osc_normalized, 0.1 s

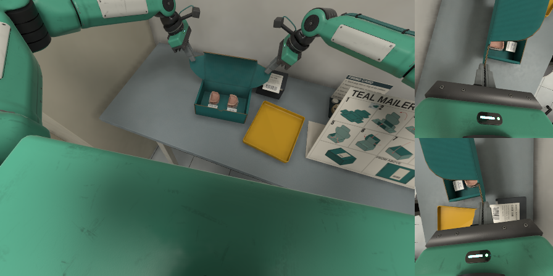R 705 -105 197, 4 40 -91, 100 -7 2, 2. L 712 205 195, 5 -41 -91, -100 -3 -4, 2. Base. Camera 119 14 685, 44 10 -89, 21 -98 0

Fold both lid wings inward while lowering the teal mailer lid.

[-0.047, 0.006, 0.001, 0.017, -0.019, -0.176, 1.00, -0.040, -0.014, 0.001, -0.011, -0.012, 0.185, 1.00, 0.000, 0.000, 0.000]
